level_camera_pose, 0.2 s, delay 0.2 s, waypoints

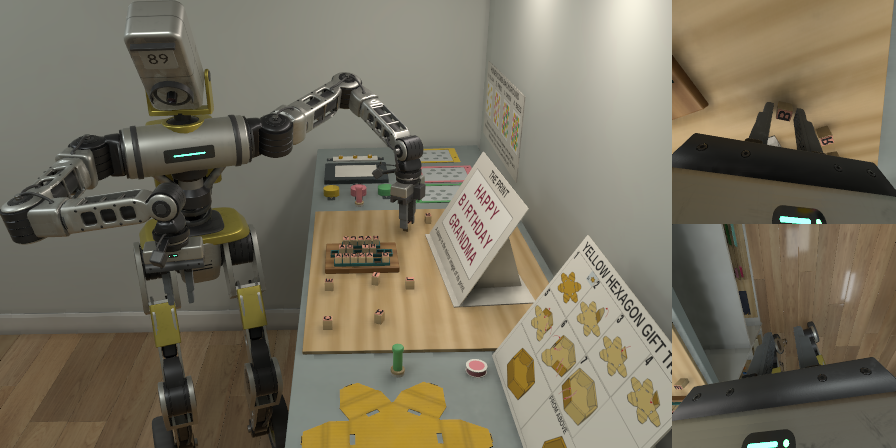R -332 684 1120, 0 100 0, -99 0 -17, 28. L 173 755 1598, 0 100 0, 54 0 84, 30. Base. Camera 790, -1 43 90, 100 3 0
R417671530500600500401500483028 L543689650500600500554500584030 B500500500

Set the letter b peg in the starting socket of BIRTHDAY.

L543689650500600500554500584014
